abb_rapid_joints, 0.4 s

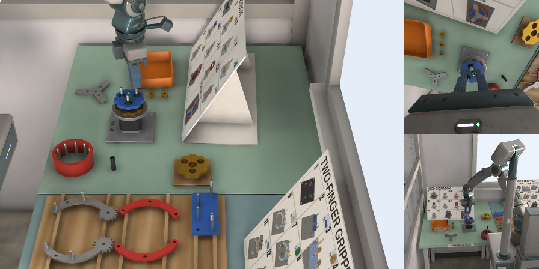R joints -36 33 6 102 -5 44 26, 447 338 142, 1 0 -100, 34 -94 0, 22. Torso joints 497. Base. Camera 631 -1023 1104, -1 77 -64, 100 1 0
MoveAbsJ [-36.4,33.4,6.3,102.1,-5.2,44.5,25.6], vmax, fine, tool0;
g_MoveTo 21.6;
Set_torso [497.0];
Set_base [0.0,0.0,0.0];

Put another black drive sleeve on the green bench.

MoveAbsJ [-36.7,36.2,6.0,102.8,-5.6,40.8,26.0], vmax, fine, tool0;
Set_base [0.0,0.1,0.0];
